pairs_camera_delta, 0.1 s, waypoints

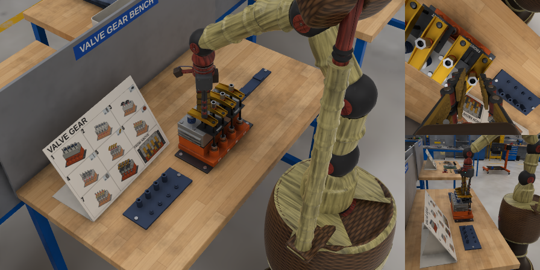R 5 -86 1772, 1 68 73, 6 73 -68, 24. Base. Camera 1451, -2 -69 -72

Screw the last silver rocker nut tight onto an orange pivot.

position x=+0 y=+0 z=+0 rotation rx=-1.0 ry=-30.1 rz=-32.1 | base forward=+1 left=-1 turn_left=+0.0
